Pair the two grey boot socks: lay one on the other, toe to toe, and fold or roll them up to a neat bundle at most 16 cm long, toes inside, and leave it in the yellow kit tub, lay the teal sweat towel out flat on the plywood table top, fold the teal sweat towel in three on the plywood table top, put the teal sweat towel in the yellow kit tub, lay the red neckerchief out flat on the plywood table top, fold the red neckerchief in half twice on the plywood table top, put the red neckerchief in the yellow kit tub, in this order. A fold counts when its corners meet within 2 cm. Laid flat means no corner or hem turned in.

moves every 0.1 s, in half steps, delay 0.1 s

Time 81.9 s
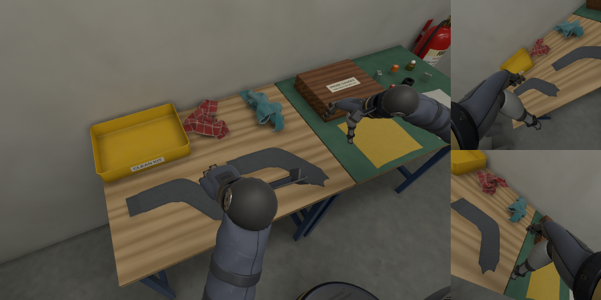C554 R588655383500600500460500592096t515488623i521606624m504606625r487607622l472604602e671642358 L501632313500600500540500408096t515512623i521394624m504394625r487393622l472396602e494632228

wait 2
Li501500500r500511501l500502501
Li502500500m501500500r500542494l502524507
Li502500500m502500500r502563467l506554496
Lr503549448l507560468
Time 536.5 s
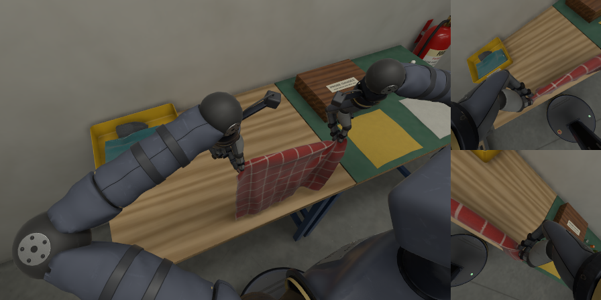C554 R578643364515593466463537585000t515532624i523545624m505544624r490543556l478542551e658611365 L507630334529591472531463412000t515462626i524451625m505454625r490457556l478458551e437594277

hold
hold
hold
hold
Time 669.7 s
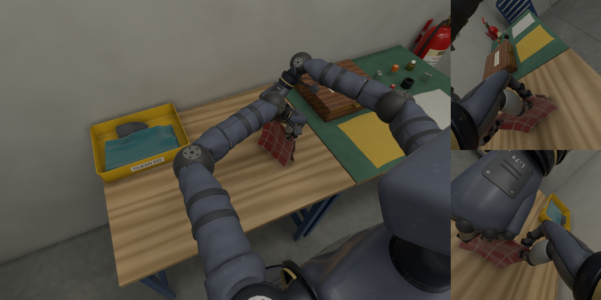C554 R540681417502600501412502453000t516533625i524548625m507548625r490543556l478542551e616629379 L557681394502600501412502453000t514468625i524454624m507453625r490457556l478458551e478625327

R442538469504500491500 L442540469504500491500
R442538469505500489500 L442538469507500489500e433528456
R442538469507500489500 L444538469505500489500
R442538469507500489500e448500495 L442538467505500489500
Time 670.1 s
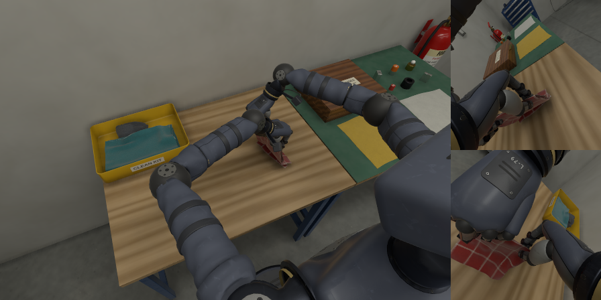C554 R528689410510599505412511453000t516533625i524548625m507548625r490543556l478542551e607632378 L545689387510599505413511453000t514468625i524454624m507453625r490457556l478458551e464631318

R442538469507500487500 L442540469507500487500
R442536469508500485500 L440540468508500485500
R442540469508500485500 L442542469506500485500
R444542469507500487500 L444542469506500485500
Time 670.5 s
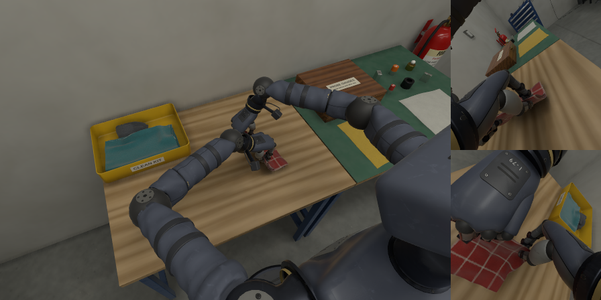C554 R516697404520597510414522454000t516533625i524548625m507548625r490543556l478542551e593633375 L533697381520598510414522454000t514468625i524454624m507453625r490457556l478458551e453641305

R446544470507500487500 L446544470507500487500
R447544472509500488500 L447544472507500487500e476544438
R447542472509498488500 L449544473507500487500e483540444
R451538473507500489500 L453540476505500489500
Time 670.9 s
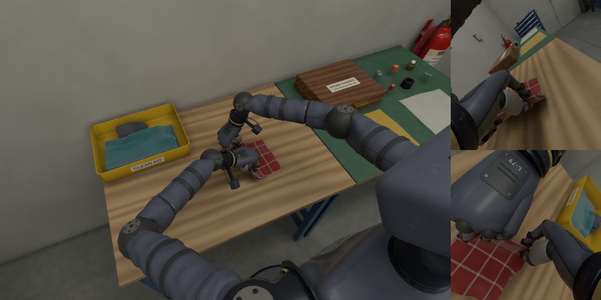C554 R505707398529594515417533455000t516533625i524548625m507548625r490543556l478542551e576636368 L522706375529594516417533455000t514468625i524454624m507453625r490457556l478458551e448651292

R464528480504500493500 L464530480504500493500
R478518488503500495500 L477518486503500495500
R491508494
hold
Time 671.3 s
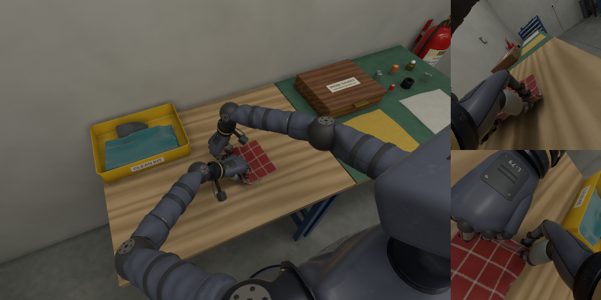C554 R499711395533593518419538456000t516533625i524548625m507548625r490543556l478542551e567637361 L516711371533593518419538456000t514468625i524454624m507453625r490457556l478458551e447656286

L502500500
hold
hold
hold
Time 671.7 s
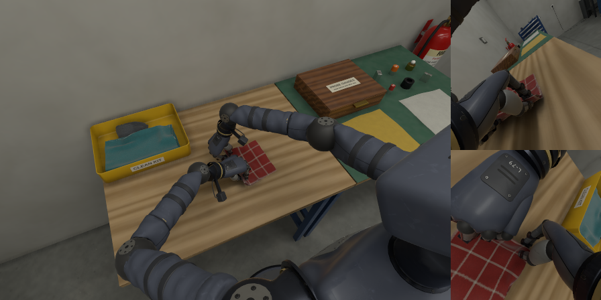C554 R499711395533593518418538456000t516533625i524548625m507548625r490543556l478542551e567637362 L516711372533593518419538456000t514468625i524454624m507453625r490457556l478458551e447656286

R500498498
R500498498
hold
hold
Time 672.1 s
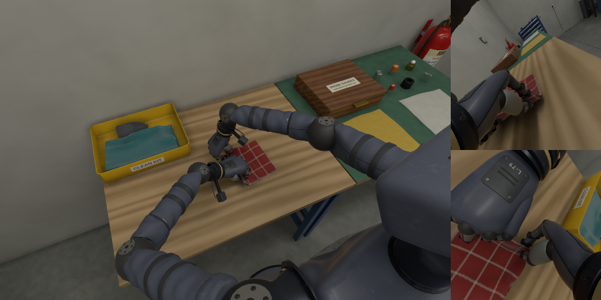C554 R499711395533593518418538456000t516533625i524548625m507548625r490543556l478542551e567637362 L516711372533593518419537456000t514468625i524454624m507453625r490457556l478458551e447656286

hold
Ri498494498
Rt500512496i499500500m499500498r500499502l500499501 Lt502488496i499499500m499499498r500501502l500501501
R500498500t500501499i500510501m500511500r500498506l501499503 Lt501498499i501489502m500488500r500502506l501502505
Rt500495500i501517501m500518501r500497507l501498507 Lt501504499i501483501m500483500r500501506l500501505
Rt500492500i500517499m499516500r500499507 Lt500508501i501483500m500483501r500501504l500501504
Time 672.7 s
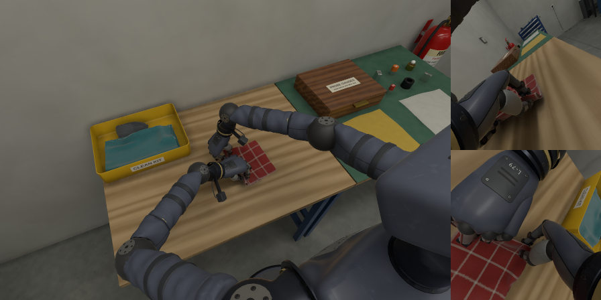C554 R499711395533593518418538456009t515533624i523556626m507558625r490540561l479540554e567637362 L516711372533593518419537456008t515467624i524444626m507443625r490459561l478460555e447656286

Rm499509500 Lt500506501i500489500m500490501r500500502
Ri500504500m499502500r500500502l500500502 Lm500497500r500500502l500500502
Rr500500502l500500502 Li499499500r500500502l501500502
Lr500500502
Ll501500501
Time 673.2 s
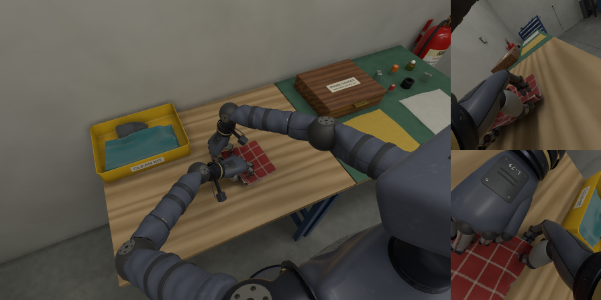C554 R499711395533593518418538456025t515527624i524567626m506566625r490540566l479539560e567637362 L516711372533593518419537456024t515473625i523433626m507434625r490459565l479460559e447656286

Rt500501500 Lr500501501l500500501
Lr500501501
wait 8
R500496500 L500496500
R500482500 L500482500
R502464500 L500464500
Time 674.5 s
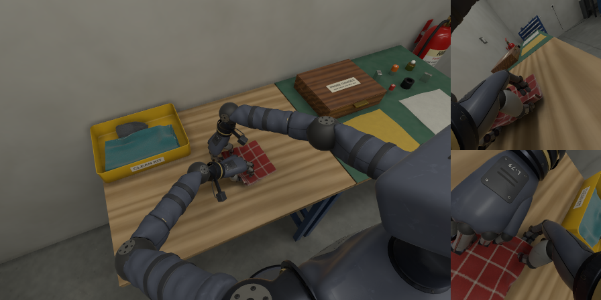C554 R499709395533593518418538456024t515528624i524567626m506566625r490540566l479539560e568636362 L516709372533593518419537456024t515473625i523433626m507434625r490460566l478460559e447655286

R506444500500502502500 L500442500500498500500
R516432502499506504500t500494500i500505500m500505500e548462539 L496432499498494501500t500504500i500496500m500495500
R533444506500516506500t500486500i500513500m500514500e571464547 L490442498495488503500t500513500i500487500m500487500
R549462510499524510500t500485500i500515500m500515500 L486460497493482504500t500515500i500485500m500485500
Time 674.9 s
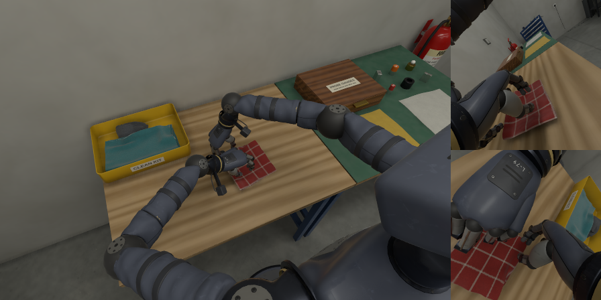C554 R502697395532593516415536461035t515522624i524572626m506572625r490540566l479539560e578629370 L515697371531593518420536451034t515478625i523428626m507428625r490460566l478460559e442647285

R563480512499528512500i500510500 L484478498490476506500
R570486516500532515500 L480486497490472508500e480448499
R573492514500534515500 L481488495492472508500e482446499
R573492512498534514500 L479488495492472508500e486456498
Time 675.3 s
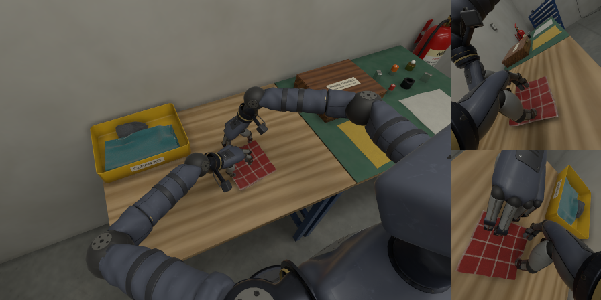C554 R516694398525596510405526482055t515512624i524582626m506582625r490540566l479539560e601628378 L510693371523596517430528435055t515488625i523418626m507418625r490460566l478460559e438637284

R571492512498534514500 L479488495490472506500e490468498
R571492514498534514500 L478488497490472506500e491476494
R571492514500532515500 L480488497490472506500
R573494512501532513500 L480490497490470508500
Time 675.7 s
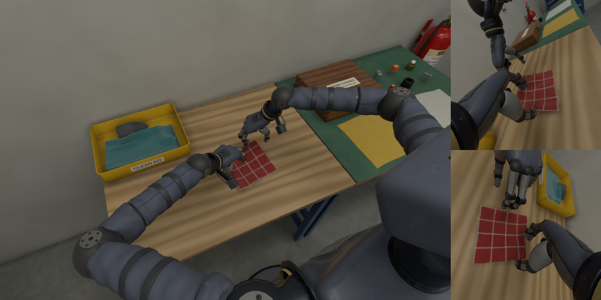C554 R531692401516599505401516506056t515512624i524582626m506582625r490540566l479539560e623627378 L506691370515598514443520420056t515488625i523418626m507418625r490460566l478460559e436631283

R573492512501534513500 L478490497490470508500
R573492512498534514500 L478488497490472508500
R571494514498534514500 L478488497490472508500
R571494514500532515500e580494471 L480490497492472506500
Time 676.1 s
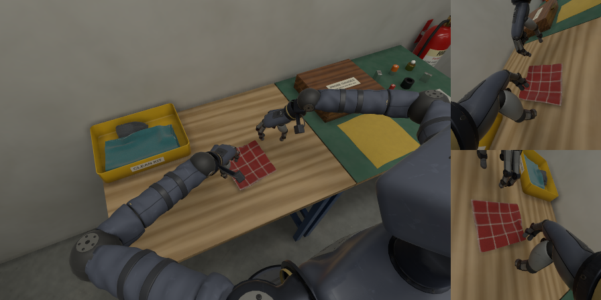C554 R547691404506600502405506531056t515512624i524582626m506582625r490540566l479539560e642627374 L501689369507599509461511408056t515488625i523418626m507418625r490460566l478460559e436631282

R569492513501530513500e572494469 L480490499492472506500
R564494510499528512500e564494469 L482490498492474506500
R546496507500522508500 L486492498492482506500
R530498505501514504500 L490496498495488505500
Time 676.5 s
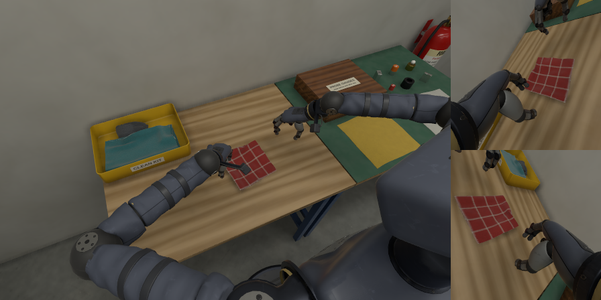C554 R559689406498600502413497549056t515512624i524582626m506582625r490540566l479539560e655626368 L497687368502600504478505403056t515488625i523418626m507418625r490460566l478460559e436631283

R512498503500506502500
L498500500
R500500500
hold
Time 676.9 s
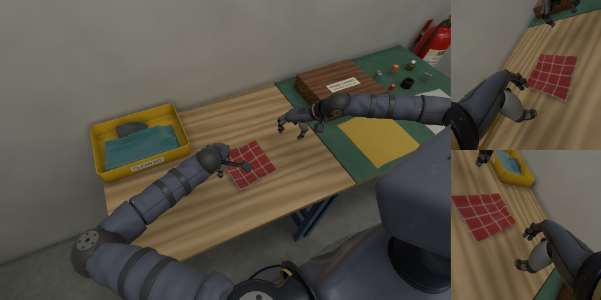C554 R561689406497600502414497552056t515512624i524582626m506582625r490540566l479539560e657626367 L496687368500600503480503402056t515488625i523418626m507418625r490460566l478460559e436631284

hold
hold
R502500500
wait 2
R498500500500502500500 L501500502
R485500502498504501500t500498500i500502500m500502500 L501502513499496496500t500502500i500498500m500498500
R466500504495508505500 L503506528498490493500
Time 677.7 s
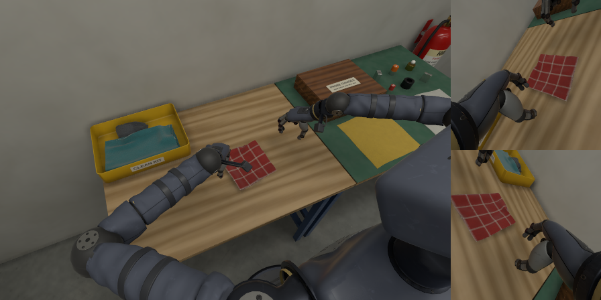C554 R561689406497600501415497552056t515511624i524582626m506582625r490540566l479539560e656626367 L496687369501600503481503402056t515488625i523418626m507418625r490460566l478460559e436631284

R441506506490514506500 L506514549497484489500
R419512508486518507500 L508522566496478484500e527514546
R407522509483520508500 L508532574496474483500
R407534509481522510500 L507540576497472481500
